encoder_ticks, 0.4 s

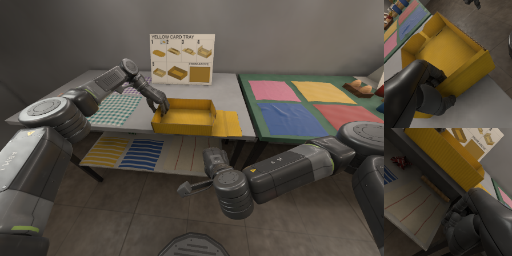R joints 96 25 -104 137 26 -94 103, 407 -15 819, 25 5 -97, 94 21 26, 0, tips 21 44 80, 17 47 124, 7 44 75, -10 40 66, -23 39 60. L joints 101 28 -90 37 127 -89 -86, 634 227 869, -1 0 -100, 9 100 0, 5, tips 15 -39 124, 21 -60 125, 4 -59 124, -12 -62 121, -27 -61 109. Torso joints 182. Base. Head 6 36. Camera 164 10 1265, 70 9 -71, 10 -99 -2
3141,2328,862,3606,2340,978,3223,0,21,44,80,17,47,124,7,44,75,-10,40,66,-23,39,60,3194,2364,1021,2471,3496,1039,1069,5,15,-39,124,21,-60,125,4,-59,124,-12,-62,121,-27,-61,109,182,0,0,2048,2117,2457

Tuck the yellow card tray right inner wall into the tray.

3141,2328,862,3606,2340,978,3223,0,21,45,81,17,47,125,7,44,75,-10,40,66,-22,39,61,3193,2364,1021,2469,3496,1038,1068,0,14,-48,122,21,-52,123,4,-57,123,-12,-62,121,-27,-60,109,182,0,0,2048,2117,2457
